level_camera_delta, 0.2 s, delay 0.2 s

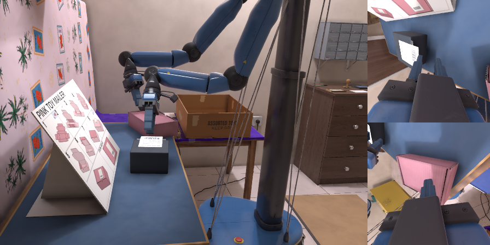R -192 348 1361, 31 81 -49, -61 57 56, 0. L -115 370 1076, -1 77 -64, 10 64 77, 32. Base. Camera 467, 1 30 95, 100 -3 0

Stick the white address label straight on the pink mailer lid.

R487503503498520481501 L514504468480487506500 B500500500
